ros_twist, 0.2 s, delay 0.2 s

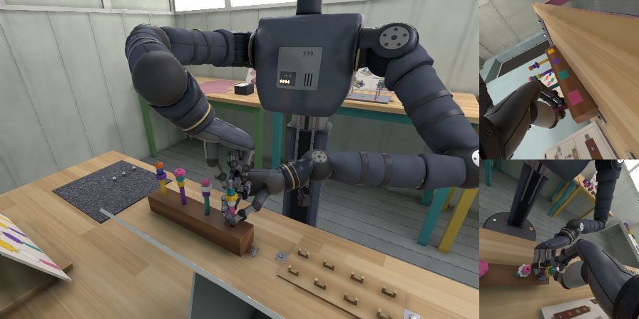R 527 -8 150, 6 4 -100, -84 54 -3, 3, tips 13 37 124, 24 55 125, 6 55 125, -10 43 56, -22 42 51. L 533 -4 65, 96 -11 -26, 12 99 0, 0, tips 14 -40 123, 25 -54 126, 5 -49 124, -10 -43 56, -22 -42 51. Base. Camera 885 204 407, -79 -41 -46, -45 89 -3

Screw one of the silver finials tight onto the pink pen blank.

right_twist: {linear: {x: -0.002, y: -0.001, z: -0.004}, angular: {x: 0.10, y: 0.08, z: -1.91}}
right_gripper: {position: 0.000}
right_thumb: {thumb_x: 0.007, thumb_y: 0.000, thumb_z: 0.000}
right_index: {index_x: 0.000, index_y: 0.000, index_z: 0.000}
right_middle: {middle_x: 0.001, middle_y: -0.007, middle_z: -0.004}
right_ring: {ring_x: 0.000, ring_y: 0.000, ring_z: 0.000}
right_little: {little_x: 0.000, little_y: 0.000, little_z: 0.000}
left_twist: {linear: {x: 0.000, y: 0.000, z: 0.000}, angular: {x: 0.00, y: 0.00, z: 0.00}}
left_gripper: {position: 0.000}
left_thumb: {thumb_x: 0.000, thumb_y: 0.000, thumb_z: 0.000}
left_index: {index_x: 0.000, index_y: 0.000, index_z: 0.000}
left_middle: {middle_x: 0.000, middle_y: 0.000, middle_z: 0.000}
left_ring: {ring_x: 0.000, ring_y: 0.000, ring_z: 0.000}
left_little: {little_x: 0.000, little_y: 0.000, little_z: 0.000}
cmd_vel: {linear: {x: 0.000, y: 0.000}, angular: {z: 0.00}}
